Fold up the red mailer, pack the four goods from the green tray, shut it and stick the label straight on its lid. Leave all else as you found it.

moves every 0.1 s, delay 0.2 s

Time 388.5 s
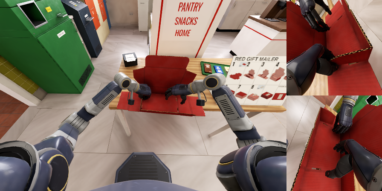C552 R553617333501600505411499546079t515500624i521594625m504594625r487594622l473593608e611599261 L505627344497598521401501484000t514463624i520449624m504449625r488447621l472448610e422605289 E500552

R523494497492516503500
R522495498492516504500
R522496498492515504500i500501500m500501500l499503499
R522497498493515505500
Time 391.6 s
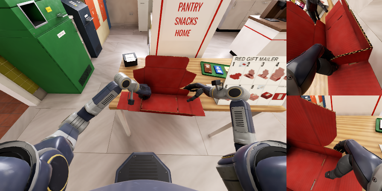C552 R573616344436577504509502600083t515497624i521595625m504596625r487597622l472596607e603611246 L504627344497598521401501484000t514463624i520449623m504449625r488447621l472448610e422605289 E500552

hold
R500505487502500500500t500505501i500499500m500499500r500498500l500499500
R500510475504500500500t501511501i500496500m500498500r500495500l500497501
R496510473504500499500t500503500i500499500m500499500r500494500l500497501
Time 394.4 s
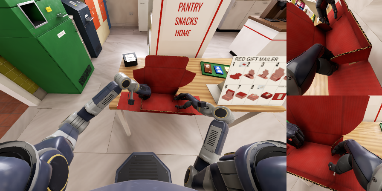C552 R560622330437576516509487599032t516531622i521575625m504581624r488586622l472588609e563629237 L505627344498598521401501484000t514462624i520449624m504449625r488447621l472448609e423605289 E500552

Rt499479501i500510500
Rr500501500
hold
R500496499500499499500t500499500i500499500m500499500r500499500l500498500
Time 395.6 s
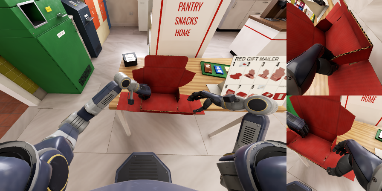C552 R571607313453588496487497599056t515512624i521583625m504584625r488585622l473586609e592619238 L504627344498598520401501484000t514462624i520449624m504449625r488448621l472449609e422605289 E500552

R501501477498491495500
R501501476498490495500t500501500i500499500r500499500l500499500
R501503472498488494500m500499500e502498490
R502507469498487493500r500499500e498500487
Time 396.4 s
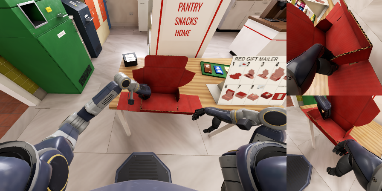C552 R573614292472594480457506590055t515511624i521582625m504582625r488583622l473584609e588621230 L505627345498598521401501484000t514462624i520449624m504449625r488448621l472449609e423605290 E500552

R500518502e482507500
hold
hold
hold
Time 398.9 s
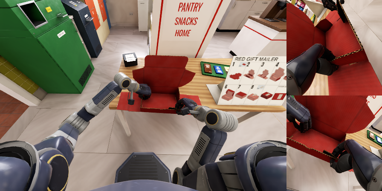C552 R550617314473596512509490599017t516533622i520563624m504568625r488566622l473568609e544629236 L505627344498598520401501484000t514462624i520449624m504449625r488448621l472449609e423605289 E500552

R495502497t500504499m500499500
R495502497t500506498i500498500
R496502497t500506498i500497500m500498499
R497502497t501508498i500494499m500496499r500497500l500497500
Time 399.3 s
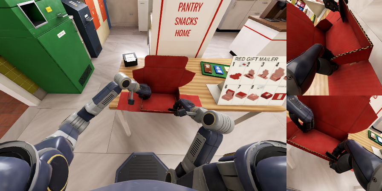C552 R548617313473596512509490599016t515534622i520564624m504567625r488565622l473567609e536627235 L505627344498598520401501484000t514462624i520449624m504449625r488448621l472449609e423605289 E500552

R497501497t501506499i500494499r500496500
R497501498i500495499m500497500l500497500
R497502498t501504499i500494499m500497500r500497500l500497500
R497502498t502508497i500493498
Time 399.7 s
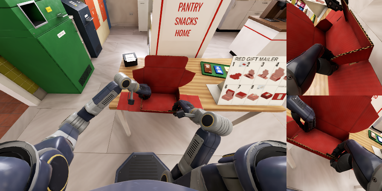C552 R547618312473596512509490599009t515538622i520561624m504563624r488562622l473564609e531625233 L505627345498598520401501484000t514462624i520449624m504449625r488448621l472449609e423605289 E500552

R497501498t502512496i500491498m500497499
R497501499t503516494i500490497m500496499
Rt503518492i500488496m500496498
Rt504521490i500486495m500495498
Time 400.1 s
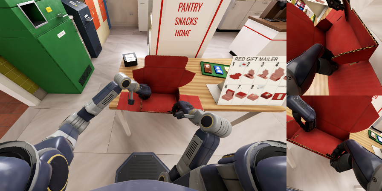C552 R546618312474596513509489599007t515539622i520560624m504561624r488560622l473562609e529624232 L505627345498598521401501484000t514462624i520449624m504449625r488448621l472449609e423605289 E500552

R499501501t504522489i500486494r500499499
R500500501t504521491i499485495m500494498r500496499l500497500
R501500501t503515494i499488496m500495499r500495498
R501499502t502510497i499492498m500497500r500498499l500499500
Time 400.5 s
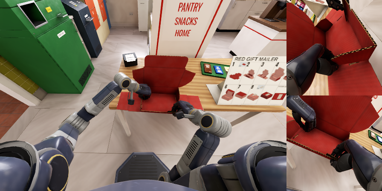C552 R547618312473596513509489599006t516540621i521560624m504561624r488560622l473561609e530625233 L505627345498598521401501484000t514462624i520449624m504449625r488448621l472449609e423605289 E500552

R502499502t500504499i501497499m500499500r501500500l500501500
R503499501t500501499i501500499m500500499r500502501l500502500
R504499501t500500499i501502500m500502499r500503501l500503500
R504498502t499502499i500499500m500500499r500501500l500501500
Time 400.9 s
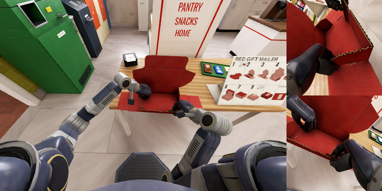C552 R547618313473596512509490599007t516538622i521561624m504560624r488559622l473560609e534626234 L505627344498598521401501484000t514462624i520449624m504449625r488448621l472449609e423605289 E500552

R504498502t499501499i500501500m500502500r500502500l500502500
R505499501t499497500i500504500m500505501r500505500l500505500
R505499502t499486501i500513500m500510501r500512500l499513500
R506498502t499487502i499509501m500505501r500507500l500508500
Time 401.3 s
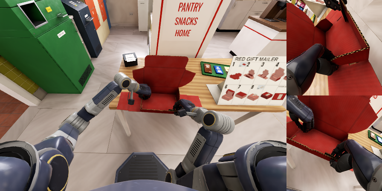C552 R549617313473596512509490599012t516536622i522563624m504563624r488562622l473564609e539627235 L505627344498598521401501484000t514462624i520449624m504449625r488448621l472449609e423605289 E500552

R507498502t500483502i499514500m500509501r500510500l500510500
R508498502t500493501m500505501r500505500l500504500
R510498502t500492501i500510500m500508501r500508500l500508500
R513498501500499500500t500497500i500501500r500504500l500504500
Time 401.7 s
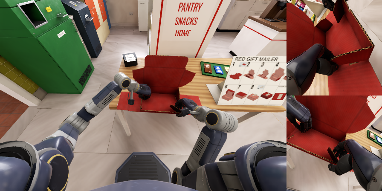C552 R552616314473596512509490599042t515519624i521579625m504573625r488574622l473576609e548629236 L505627344498598520401501484000t514462624i520449624m504449625r488448621l472449609e423605289 E500552

R520495500499497501500t500494500i500502500m500507500r500506500l500506500
R527491498497495501500t500496500i500500501m500504500
R533482493497496501500t500496500i500501500m500504499r500504500l500504500
R535474488499497501500i500499500m500502500
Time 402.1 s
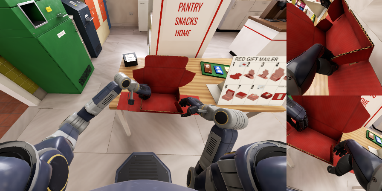C552 R561614314472596509504492600052t515514624i521583625m504580626r488581622l473583609e570628237 L505627344498598520401501484000t514462624i520449624m504449625r488448621l472449609e423605289 E500552

R535470486
R532471485
R519482490
R505494497
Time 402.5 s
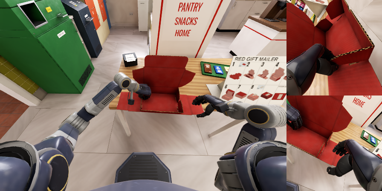C552 R574603309472596507502493600055t515512624i521582625m504582625r488583622l473585609e588622237 L504627344498598521401501484000t514462624i520449624m504449625r488448621l472449609e423605289 E500552

hold
hold
hold
hold
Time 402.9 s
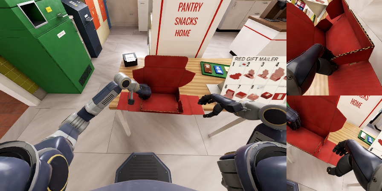C552 R577600308471596507502493600055t515512624i521582625m504582626r488583622l473585609e594619237 L504627345498598520401501484000t514462624i520449624m504449625r488448621l472449609e423605289 E500552

Rt500499500i500501500
Rt500494501i501507501m501503500r500494498l500498500
Rt500486501i502514501m501511501r500476488l502482499
Rt500480499i503520499m502519500r502459465l505462485
Rt501482498i502514499m502520500r502466451l506457460
Ri501508499m502513499l504474457
Ri500504499m501506499l500494469
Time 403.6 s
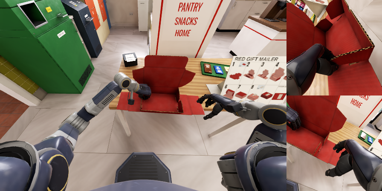C552 R577600308471596507502493600088t515495625i523600626m505597626r489547598l476554601e594619237 L504627344498598520401501484000t514462624i520449624m504449625r488448621l472449609e423605289 E500552

Rl500501489
Rr501500498l501500497
R503504496503497499500t500502501i500499501m500498500r501500498l501500498
R510512490509493498500l500501497
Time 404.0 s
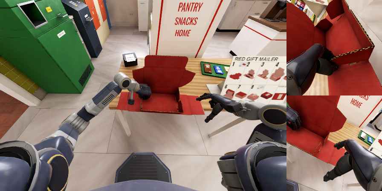C552 R577600308471596507502493600096t515488623i523606624m506606625r490539570l478539563e594619237 L504627344498598520401501484000t514462624i520449624m504449625r488448621l472449609e423605289 E500552

R514517485514491497500t499505501r500501497e442525491
R515518484515491497500t500511503i500497501m500496501l500500498e438521501
R515518485515491497500t500503501i500497501m500499500l500500499e446513507
R515519485515490496500t500508502i500493502m500496500r500500498e458507509
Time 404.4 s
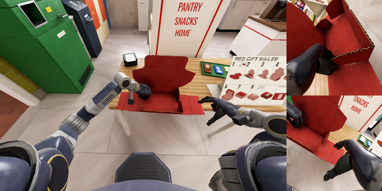C552 R582606304473594519491478597096t515491624i523604625m506604625r491540567l479539560e572627234 L504627345498598521401501484000t514462624i520449624m504449625r488448621l472449609e423605290 E500552

R515519484515490496500t500498499i500497500m500498499r499500500e470504509
R516519484515491496500t500504501i500497501m500497500e481502507
R515520485515491496500t500513502i500494501m500493501r500501498l501500498e489501505
R514520486514490496500t500499500i500500499m500498501r500500501l501500501e495500504
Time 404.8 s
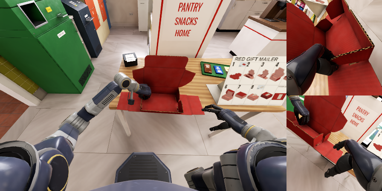C552 R589614297473589537477457587087t515497626i523598626m506600625r490540565l478539559e557629238 L505627345498598521401501484000t514462624i520449624m504449625r488448621l472449609e423605289 E500552

R511522490515492498500t500505500i500498500m500495500r500500499l501500500
R506527496515494501500t500490497i500503498m500499499r500500502l500500502
R499532501515495504500t500495498i500498499m500498499
R492536506515497506500t500497498
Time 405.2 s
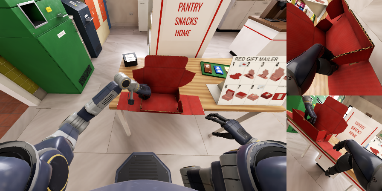C552 R594623293470579554465439571078t515503627i523596626m506595626r490540565l479539559e553629240 L504627345498598521401501484000t514462624i520449624m504449625r488448621l472449609e423605289 E500552

R488538509515498508500t500502499i500497500m500498500
R487539510515498509500t500504500i500497500m500497500r500500499l500500499
R488537512514498508500t500512501i500492501m500492500r500500497l500500497
R490532514512498506500t500502500i500499500m500499500r500499500l501500500
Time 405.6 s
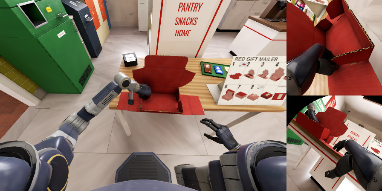C552 R590639296460560569470420552079t515500624i523593625m506593625r490540566l479539560e548629241 L505627345498598521401501484000t514462624i520449624m504449625r488448621l472449609e423605289 E500552

R492522517508499504500r500500501l500500501
R495512521504500502500
R496505524501500501500
R497501525t500499500
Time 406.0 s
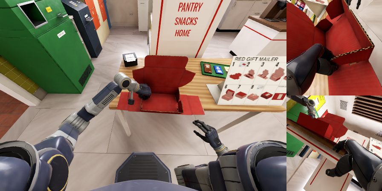C552 R586650304453544577477410538073t515503624i523591625m506591625r490540566l479539559e550629240 L504627345498598521401501484000t514462624i520449624m504449625r488448621l472449609e423605289 E500552

R498500519
R499500508
hold
hold
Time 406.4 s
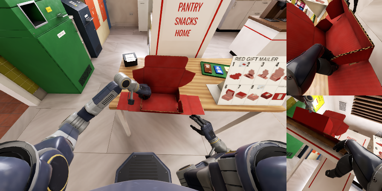C552 R585651313453544576477410538075t515502624i523592625m506592625r490540566l478539560e553629239 L505627344498598520401501484000t514462624i520449624m504449625r488448621l472449609e423605289 E500552

hold
hold
R501485501500498500500
R503471501499496499500t500501500
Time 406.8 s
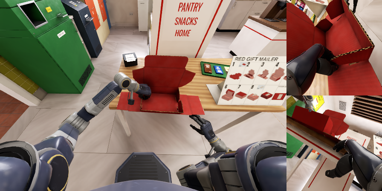C552 R585651313453544577477410538075t515502624i523592625m506592625r490540566l478539560e552629239 L505627345498598521401501484000t514462624i520449624m504449625r488448621l472449609e423605289 E500552

R505467502498494498500t500507500i500497500m500497500r500500499l501500499
R505467503497492497500t500515500i500493500m500493499r500500497l501500497
R503466504496491497500t501524499i500487500m500489499
R501466504495492497500t500497500i501500500m500501500r500500501l500500501
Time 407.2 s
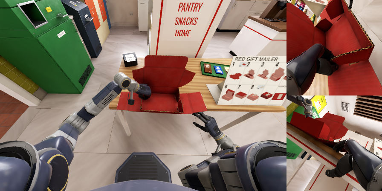C552 R587638314448548571471412538065t515508624i523588625m507587625r490540565l479539559e556629239 L505627345498598521401501484000t514462624i520449624m504449625r488448621l472449609e423605289 E500552

R497467505495493496500l500500502
R494467506495494495500t499490500i500502500m499504501
R490468505493496494500t500493500i500503500m499507501
R485470504492499493500t500495500i500505500m500505500
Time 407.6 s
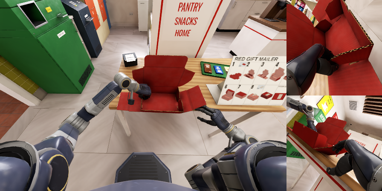C552 R586623315444556561461417541064t515508625i524586625m506587625r490540566l479539559e563629239 L505627345498598521401501484000t514462624i520449624m504449625r488448621l472449609e422605289 E500552

R480472503491501491500t500494500i500509500m500505500
R476474502490503491500i500509500
R474476501489504491500t500496500i500510499m500503500
R474480501490504491500i500509499
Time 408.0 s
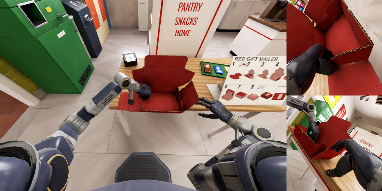C552 R578611316453571552452430553074t515502625i523591626m506592626r490540566l479539559e564629240 L505627345498598521401501484000t514462624i520449624m504449625r488448621l472449609e422605289 E500552

R483488500495502494500
hold
R499500500500500500500i501503499
R499500500i502502499
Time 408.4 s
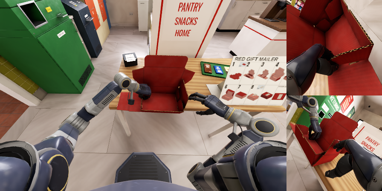C552 R572606316462580546448440561082t515499625i523598625m506594625r490540566l479539559e564629240 L505627345498598521401501484000t514462624i520449624m504449625r488448621l472449609e423605289 E500552

Ri502501499
R497500500499500500500t500499500m500501500
R489499499496501500500i501500500
R481499499492503499500i501500500
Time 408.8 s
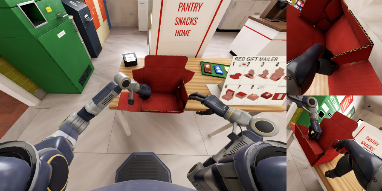C552 R571606317461580546448440561082t515499625i524598624m506595625r490540566l479539559e564629240 L505627345498598521401501484000t514462624i520449624m504449625r488448621l472449609e422605289 E500552

R477499499490504499500
R477499500490504499500t500499500m500501500
R477500500491504499500
R479501500492504499500t500502500i501498501m500498500
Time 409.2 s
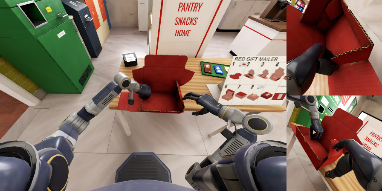C552 R563606316464586537452450572082t515498625i523596625m506595625r490540566l479539559e562629240 L504627345498598521401501484000t514462624i520449624m504449625r488448621l472449609e422605289 E500552

R482502500494504499500t500506501i501495501m500497500
R485504500496505499500t501514501i500490501m500493500r500500497l500500498
R488505501498505500500t501524500i500486501m500488499
R490505501500505500500t501526498i500485500m500487499r500500497l501500497
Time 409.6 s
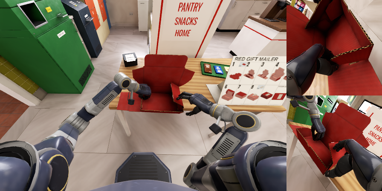C552 R555607316468589531457457579074t515504625i523592626m506592625r490540565l479539559e558629239 L505627345498598521401501484000t514462624i520449624m504449625r488448621l472449609e422605289 E500552

R493505501t501528495i500481499m500485498r500500497
R494505502501501499500t501521494i500485498m500488498
R496505503502499499500t500506498i500493499m500495499r500500499
R498504503503497499500t499490502i501500500m500502501r500500502l500500502
